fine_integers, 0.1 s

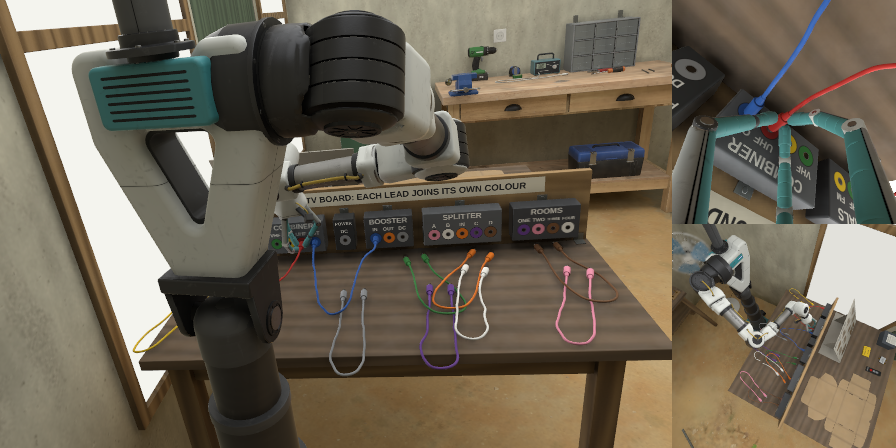R 576 129 66, 40 13 -91, -37 93 -4, 9, tips 0 -15 198, 9 6 198, -6 5 198. Base. Camera -497 -338 616, 87 29 -40, 27 -96 -11
57624,12903,6597,-5253,26580,648,916,0,-1483,19844,897,550,19802,-595,470,19801,0,0,0

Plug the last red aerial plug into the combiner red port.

58478,13021,6751,-4900,26650,586,2360,0,1564,18546,-1104,-1697,18551,757,-1776,18750,8,-7,-1
